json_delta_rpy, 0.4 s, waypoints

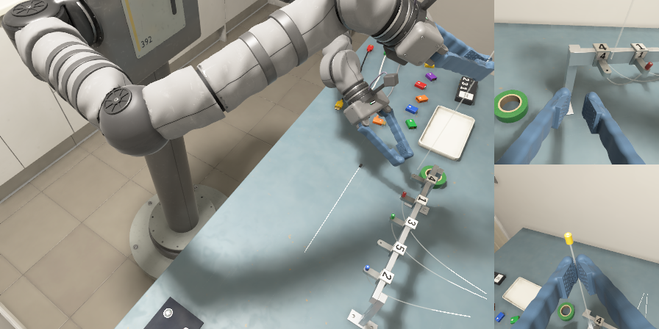R 766 36 413, 77 47 -43, 51 -86 -1, 0. L 724 88 120, 84 -30 -44, -34 -94 0, 16. Camera 718 -556 750, -34 53 -78, 84 55 0

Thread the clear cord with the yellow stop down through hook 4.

{"right": {"position": {"x": -0.2, "y": 0.0, "z": -0.2}, "rotation": {"roll": -0.1, "pitch": 0.0, "yaw": 0.0}}, "left": {"position": {"x": 0.0, "y": -0.1, "z": 0.1}}}
